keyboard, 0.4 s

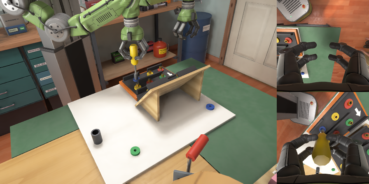R -44 377 783, 0 100 2, 97 0 -23, 18, tips 19 -18 130, 18 15 130, -18 12 130, -18 -16 130. L 220 373 970, 0 100 0, 86 0 51, 30, tips 18 23 131, 18 -23 131, -18 -22 130, -18 23 131. Base. Camera 529, -4 59 81, 100 7 0

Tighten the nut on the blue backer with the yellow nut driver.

R> a1 s1 e22 x15
